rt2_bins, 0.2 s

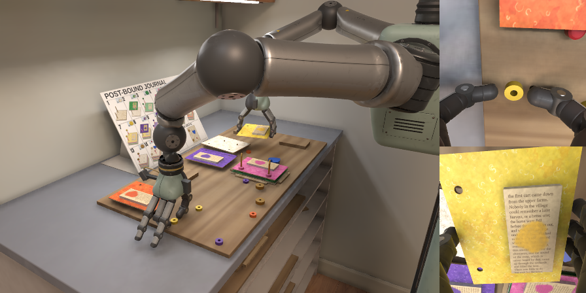R 553 -185 953, 1 0 -100, -97 -24 -1, 112, tips 0 -66 146, 23 68 148, 0 63 147, -23 63 147. L 518 379 874, 0 0 -100, -1 -100 0, 28, tips 0 23 129, 23 -102 129, 0 -22 131, -23 -100 131. Base. Camera 49 948 1373, 47 -80 -37, -86 -51 1

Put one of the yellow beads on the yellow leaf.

0 120 140 130 127 128 156 59 128 128 128 128 128 128 128 128 128 128 128 128 128 128 128 128 128 128 199 128 128 128 128 128 128 128 128 128 128 128 128 128 128 128
